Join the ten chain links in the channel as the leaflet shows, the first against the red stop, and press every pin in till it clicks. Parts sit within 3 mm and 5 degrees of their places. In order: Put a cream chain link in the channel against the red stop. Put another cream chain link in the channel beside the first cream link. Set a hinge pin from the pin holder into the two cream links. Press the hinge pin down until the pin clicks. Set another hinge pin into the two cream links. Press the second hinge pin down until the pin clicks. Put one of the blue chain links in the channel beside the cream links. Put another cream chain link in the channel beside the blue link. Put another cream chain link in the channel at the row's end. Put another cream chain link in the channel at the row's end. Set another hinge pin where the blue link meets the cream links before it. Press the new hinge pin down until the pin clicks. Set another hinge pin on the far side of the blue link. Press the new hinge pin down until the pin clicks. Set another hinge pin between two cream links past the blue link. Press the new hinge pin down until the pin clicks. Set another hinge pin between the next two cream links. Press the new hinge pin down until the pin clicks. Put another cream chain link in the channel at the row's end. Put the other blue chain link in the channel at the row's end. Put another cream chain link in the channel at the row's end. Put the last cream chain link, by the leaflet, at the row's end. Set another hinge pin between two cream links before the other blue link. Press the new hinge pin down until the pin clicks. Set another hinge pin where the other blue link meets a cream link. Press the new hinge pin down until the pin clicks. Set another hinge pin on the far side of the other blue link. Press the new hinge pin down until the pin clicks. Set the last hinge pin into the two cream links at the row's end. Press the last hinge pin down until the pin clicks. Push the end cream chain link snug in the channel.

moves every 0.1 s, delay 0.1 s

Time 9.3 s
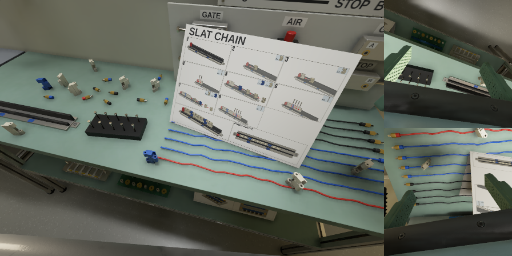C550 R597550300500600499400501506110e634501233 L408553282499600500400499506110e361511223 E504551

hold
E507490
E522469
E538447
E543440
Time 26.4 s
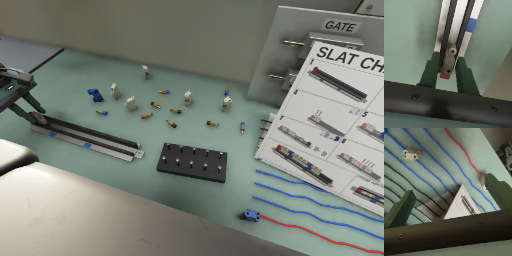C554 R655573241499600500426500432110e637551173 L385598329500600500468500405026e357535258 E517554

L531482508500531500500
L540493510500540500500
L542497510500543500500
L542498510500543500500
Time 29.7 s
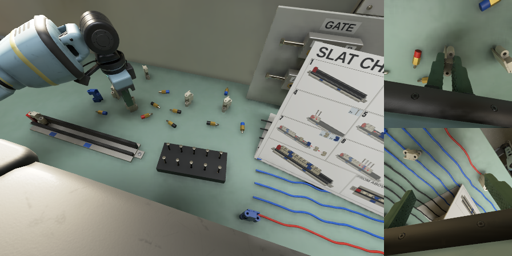C554 R655573241499600500426500432110e637551173 L450601345500600500444499583013e387555301 E517554

L500471500
L500460500
L500458500e503483505
L500469499e502483504
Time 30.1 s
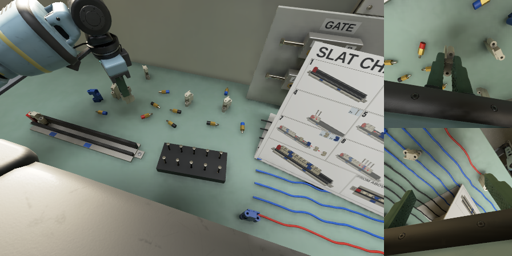C554 R655573241499600500426500432110e637551173 L450588345500600501444499583013e388552302 E517554

L500485499
L500497500
hold
hold
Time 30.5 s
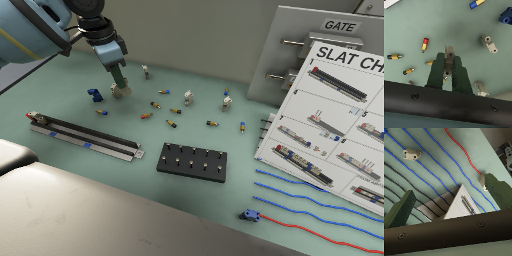C554 R655573241499600500426500432110e637551173 L450582345500600500444499583013e389548303 E517554

L485499497500485500500
L470497493500470499500
L460496491500462499500
L458497490499459500500
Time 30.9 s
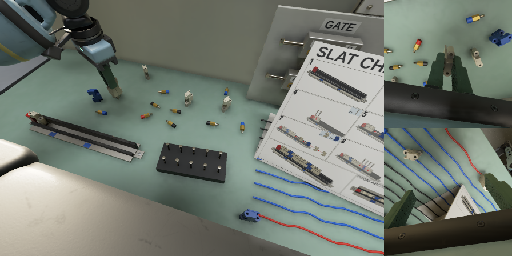C554 R655573241499600500426500432110e637551173 L441581343500600501422500563013e384547300 E517554

L458499491499458500500
L459501491500457500500
L458502490500457500500
L457502490500458500500
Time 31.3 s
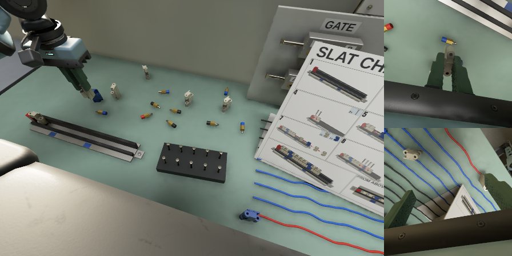C554 R655573241499600500426500432110e637551173 L423581339500600500400500503013e372545287 E517554

L458504491500458500500
L459506491500458500500
L463507492500462500500
L470507493500470500500
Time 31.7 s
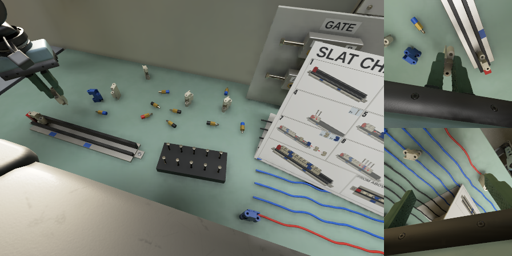C554 R655573241499600500426500432110e637551173 L405583335500600500417500444013e363541273 E517554

L483504496500483500500
hold
hold
hold
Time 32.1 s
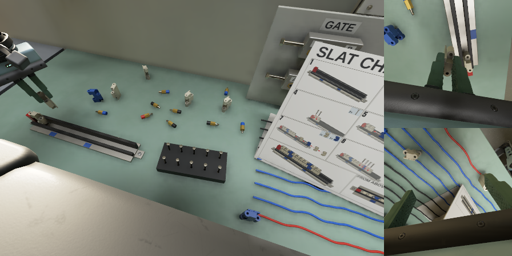C554 R655573241499600500426500432110e637551173 L399584333500600500431501427013e360539267 E517554

L500500500500500500500
hold
L499501496500494500500
L496503489500484500500
L494506483500476500500
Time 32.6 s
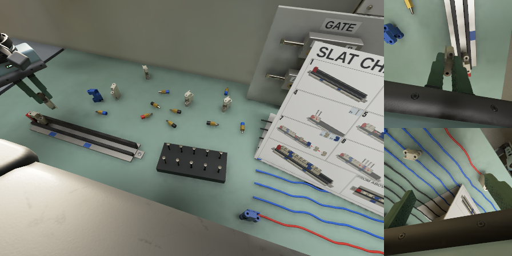C554 R655573240499600500426500432110e637551173 L399584332500600501436501423013e360539266 E517554

L494507480499473500500
L495512484499478500500e495497485
L497519492500488500500
L498520499500495500500
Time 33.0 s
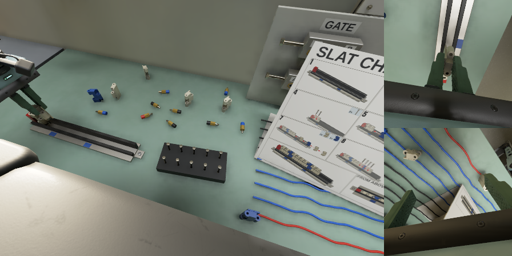C554 R655573240499600500426500432110e637551173 L396589325500600500466500406013e357536259 E517554

L500516502
L501514502
L501516502
L499514501
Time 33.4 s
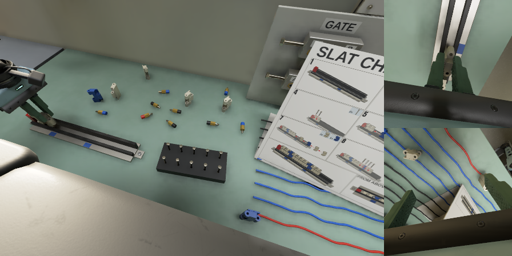C554 R655573240499600500426500432110e637551173 L396596325500600500468500405013e357537259 E517554

L497506502
L494502502
L491502503
L490502504
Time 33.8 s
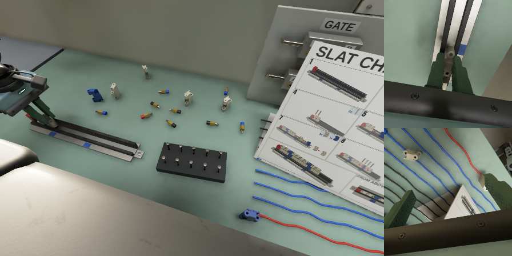C554 R655573241499600500426500432110e637551173 L394598325500600500468500405013e357536259 E517554

L489502504
L491502504
L495502502
hold
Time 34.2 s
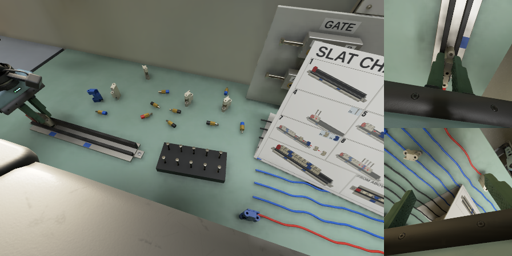C554 R655573241499600500426500432110e636551173 L391598326501600499468500405013e357536258 E517554

hold
L497502502500500501513
hold
L497502501
hold
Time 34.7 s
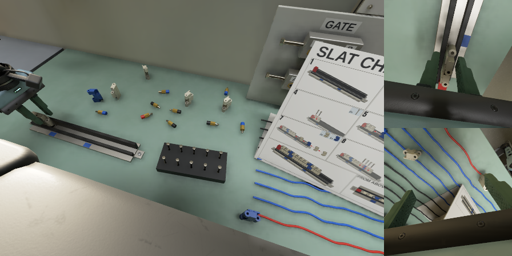C554 R655573240499600500426500432110e637551173 L391599327500600499468499405026e357536258 E517554

L503491498501501500500
L508477497500504500500
L519474494500511500496
L534483489500520500500
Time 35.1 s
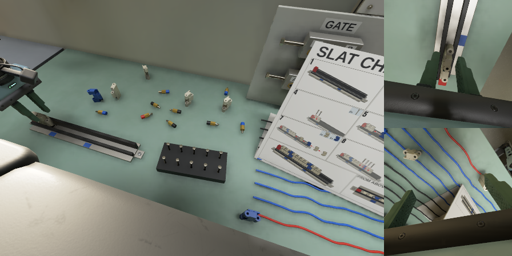C554 R655573240499600500426500432110e637551173 L393593326500600500464500407026e357536258 E517554

L545492486500526500500
L549496485500528500500
L549498485500529500500
L549498486499529500500
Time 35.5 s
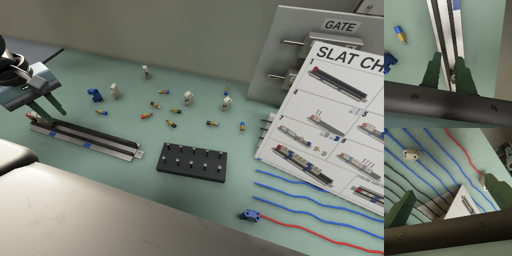C554 R655573240500600500426500432110e637551173 L413589320500600501431500428022e359538263 E517554

L549499487499528500500
L549499487500527500500e519512536
L550500487500527500500e522510538
L550500487500528500500
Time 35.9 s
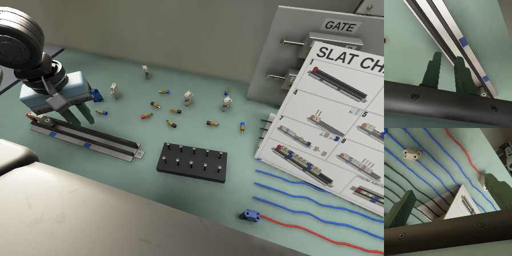C554 R655573241500600500426500432110e637551173 L434589314499600501407500463022e365544277 E517554

L549501487499528500500
L549501487499528500500
L549502486500527500500
L549502483500527500500
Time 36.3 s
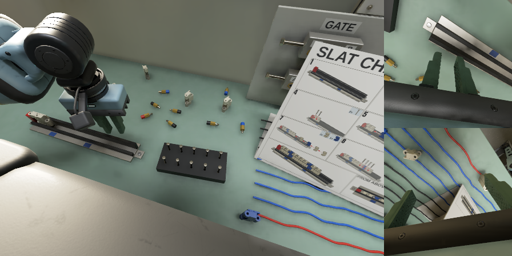C554 R655573240500600500426500432110e637551173 L456589308499600500400499504022e379549295 E517554

L548503481500528499500e544501531
L546503479500528499500e545494528
L541504478500526500500e544493524
L535504479500522500500e540491518
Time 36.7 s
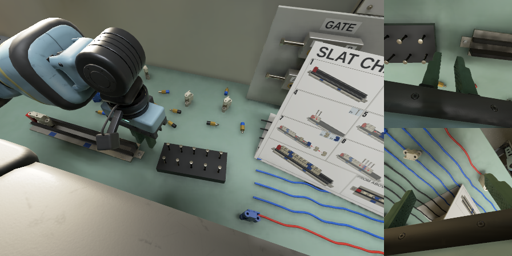C554 R655573240500600500426500432110e637551173 L476590299500600500411500545022e399550310 E517554

L524502485500515500500e528492511
L510501493
hold
hold
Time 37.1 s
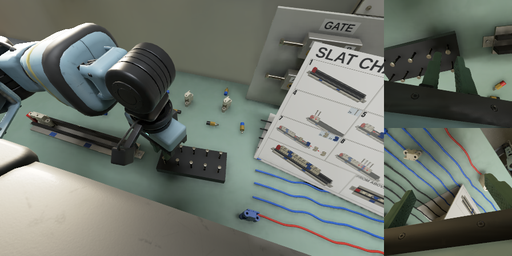C554 R655574241499600500426500432110e637551173 L484591294499600501420499560022e412548315 E517554

L500500500
L500506499500501500500
L499516498499501499500
L498518498
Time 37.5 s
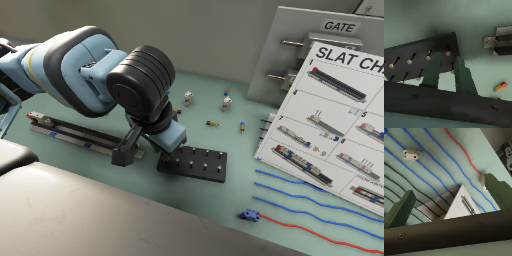C554 R655574241499600500426500432110e637551173 L484593294500600500420500561022e411549315 E517554

L498511499
L499504500
hold
hold
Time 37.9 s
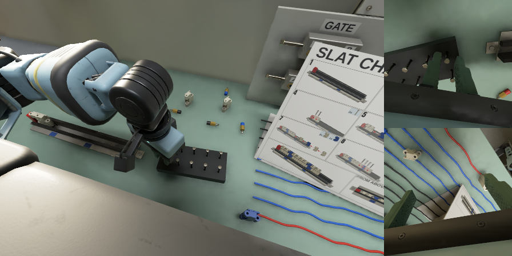C554 R655574241499600500426500432110e637551173 L484598293501600500420501561022e410552314 E517554

L500500500500500500478
hold
hold
hold
L500498500
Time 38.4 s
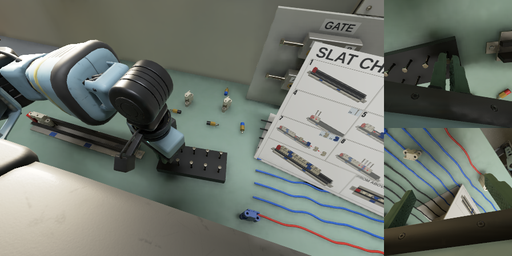C554 R655574241499600500426500432110e637551173 L484598293501600500420501561007e410552314 E517554

L500484500
L501469500
L501464500
L500468500e501476503
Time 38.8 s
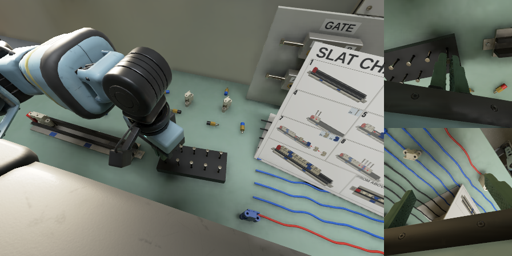C554 R655574241499600500426500432110e637551173 L484591294501600500420501561007e411549315 E517554

L500481499e501479501
hold
L500500500
hold
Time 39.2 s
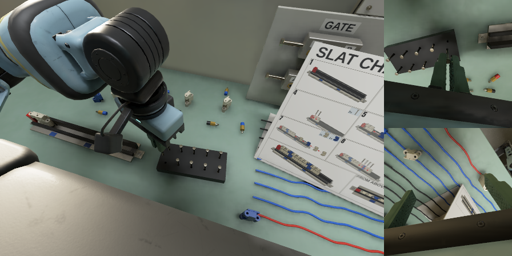C554 R655574241500600500426500432110e637551173 L484582293500600500420500561007e411541316 E517554

L497499502
L484497509
L469495517
L458494521
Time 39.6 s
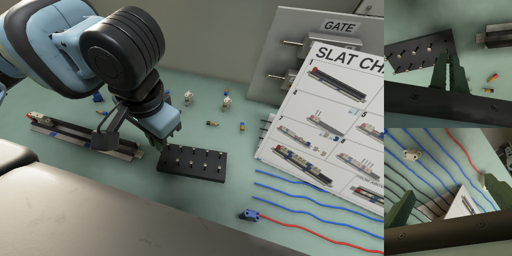C554 R655574241499600500426500432110e636551173 L481582295500600500420500561007e407541314 E517554

L454494522
L453495520
L452497519
L450498517500500500500
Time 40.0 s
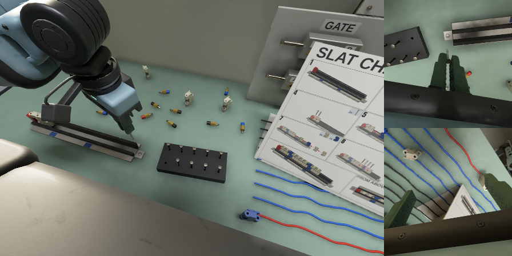C554 R655574241499600500426500432110e637551173 L462579304501600500420501561007e387541302 E517554

L450498516
L450498516
L450500515
L450500515
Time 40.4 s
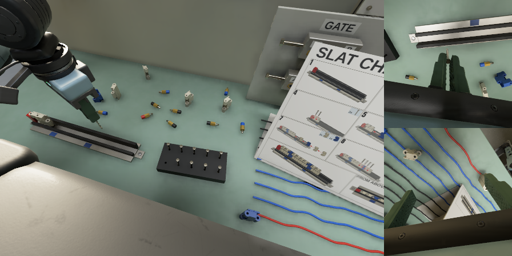C554 R655574241499600500426500432110e637551173 L440578312501600500421501561007e370541285 E517554

L451500514
L450500514
L450501514
L450502515
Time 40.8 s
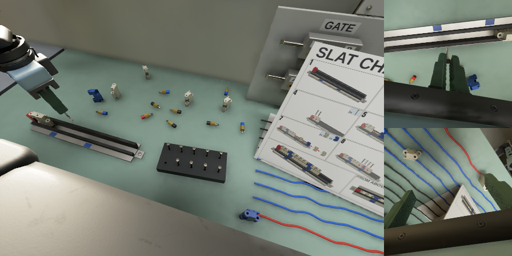C554 R655574241499600500426500432110e637551173 L418578318500600500420500561007e361539269 E517554

L450503516e492499480
L451504515500500500500e494501484
L452505515
L457505514
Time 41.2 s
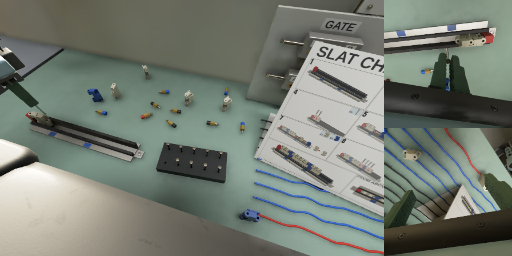C554 R655573240499600500426500432110e637551173 L396579324501600499421501561007e357538259 E517554

L465505511
L481503506
L494501502
hold
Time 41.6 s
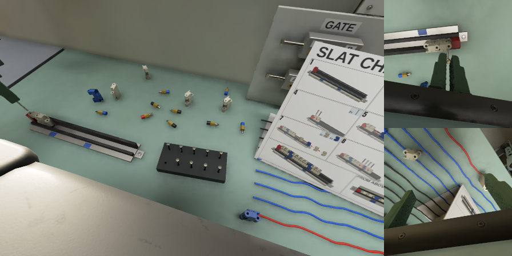C554 R655573241499600500426500432110e637551173 L382581329500600499421501561007e357538257 E517554

hold
hold
hold
L501500500
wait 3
L500505500501500501500
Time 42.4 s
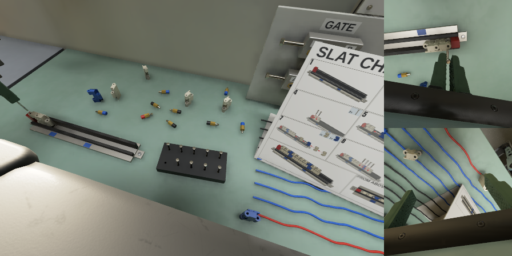C554 R655573241499600500426500432110e637551173 L382581329500600500421500561007e357538257 E517554

L499509499502500501500
L499509500
L500506501
L500505501
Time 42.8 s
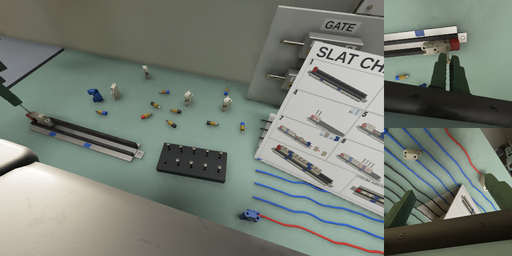C554 R655573241499600500426500432110e637551173 L382584329499600501421498561007e357537256 E517554

L500505501
L500503500
hold
hold
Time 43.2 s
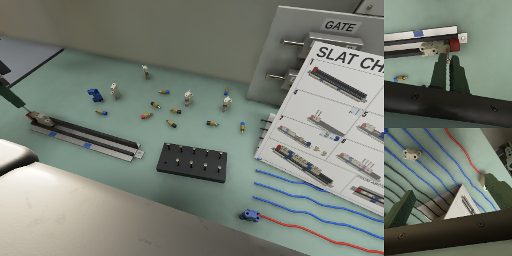C554 R655573241499600500426500432110e637551173 L382586329499600501421499561007e357537256 E517554

L500509500
L500518500
L500515500
L500509500500500500510
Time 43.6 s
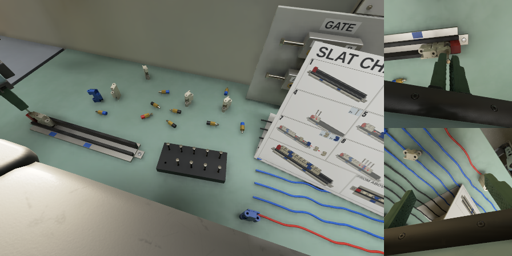C554 R655573241499600500426500432110e637551173 L382589329499600501421498561007e356537256 E517554

L500505500500500500509
hold
hold
L500498500
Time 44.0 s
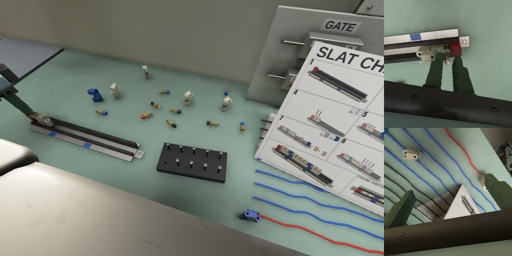C554 R655573240499600500426500432110e637551173 L382592329499600501421498561016e357537256 E517554

L500494500499500500500
L501490500499500499500
L501492500
L500496500
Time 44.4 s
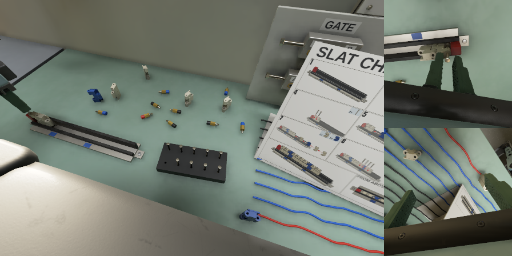C554 R655573241499600500426500432110e637551173 L382589329500600501421499561016e357537256 E517554

hold
hold
L500500500500500500484
hold
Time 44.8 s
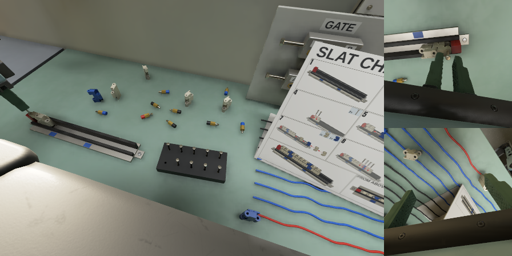C554 R655573241499600500426500432110e637551173 L382588329500600501421500561016e357537256 E517554

hold
hold
L500501500
L500505500
L500510500
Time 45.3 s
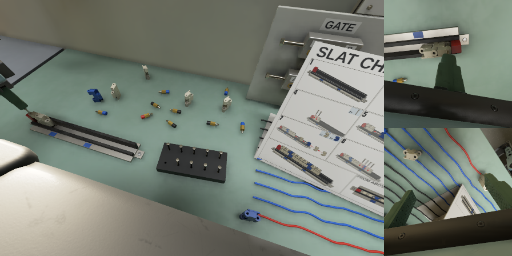C554 R655573241499600500426500432110e637551173 L382588329500600501421500561000e357537256 E517554

L500513500
L500517500499500500500
L500518500
L500517501
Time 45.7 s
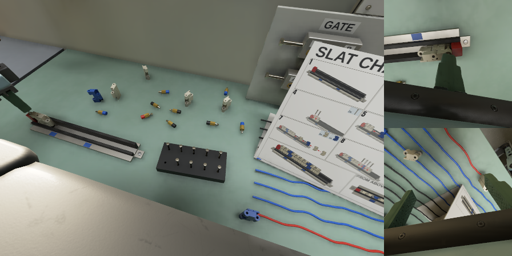C554 R655574241499600500426500432110e637551173 L382592329500600501421500561000e356537256 E517554

L500512500
hold
hold
L500496500
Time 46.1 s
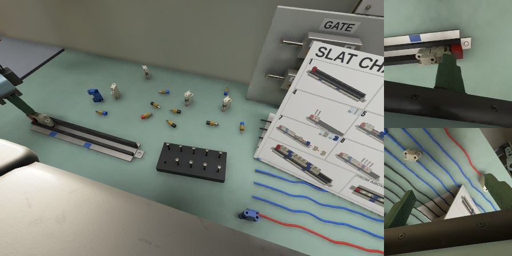C554 R655574241499600500426500432110e636551173 L382594329500600501420499561000e356537257 E517554

L503485499
L519481495
L537487489500500500522
L548493487
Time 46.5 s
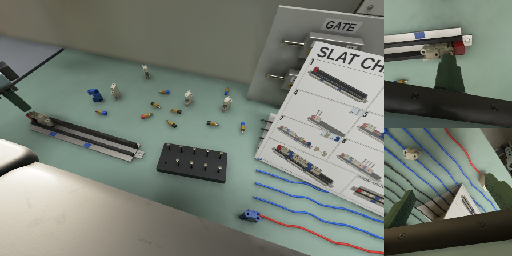C554 R655573240500600500426500432110e637551173 L385590328500600500420500561000e357537256 E517554

L552497486
L554499485
L554500485
L554500485
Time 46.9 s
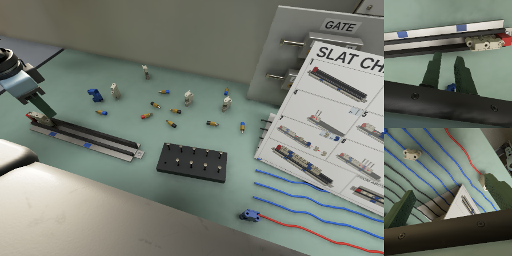C554 R655573241500600500426500432110e637551173 L407588322500600500420500561022e358538263 E517554

L554501485500500500500
L554501485e518505537
L554501484e522503539
L554500485
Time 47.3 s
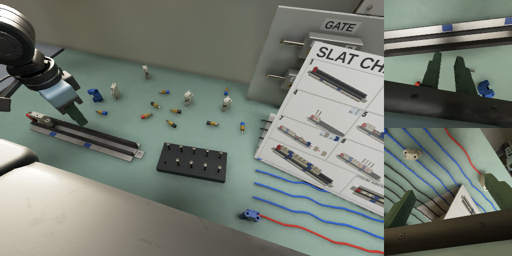C554 R655573241500600500426500432110e637551173 L431588315500600501420500561022e365542277 E517554

L554501484
L554501483
L553502482500500500500
L553502481e548503539
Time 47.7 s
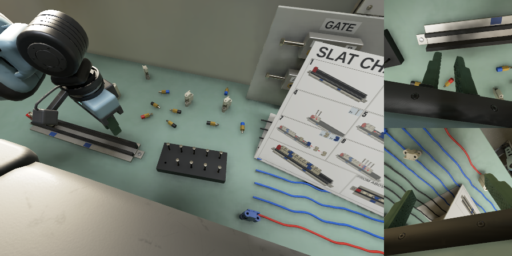C554 R655573241500600500426500432110e637551173 L454588308500600500420500561022e379544296 E517554

L553503480e554501536
L552504479e556503531
L550504477e559504525
L545504479e552503519
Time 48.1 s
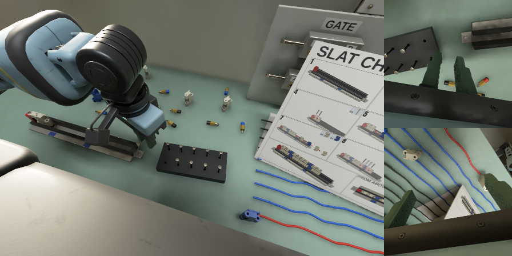C554 R655573240499600500426500432110e637551173 L477589299500600500420500561022e402545312 E517554

L536504482
L520502490
L506500497
hold
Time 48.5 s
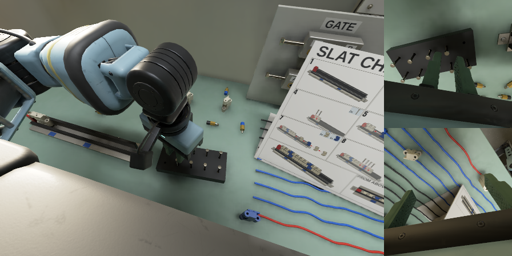C554 R655573240499600500426500432110e636551173 L492590292500600500420500560022e421546318 E517554

L499500500500500500500
L500502500
L500512500
L500521500
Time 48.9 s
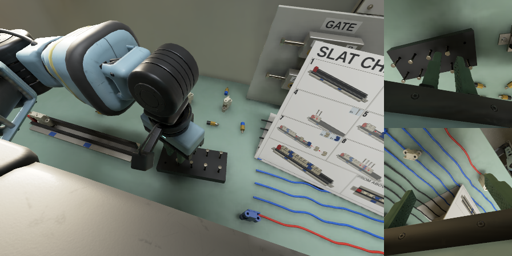C554 R655573240499600500426500432110e637551173 L492591292500600500420500560022e421547318 E517554

L499517500
L500508500
hold
L500500500
